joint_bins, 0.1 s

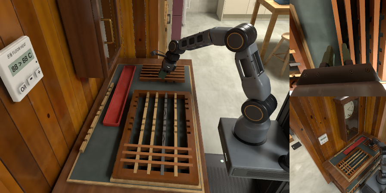R joints 39 22 97 23 43 -54, 500 -291 843, 42 1 -91, 1 -100 0, 24. Torso joints 308. Camera 455 761 1488, 11 -79 -61, -99 -12 -3

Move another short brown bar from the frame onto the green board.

120 119 138 125 124 137 65 128
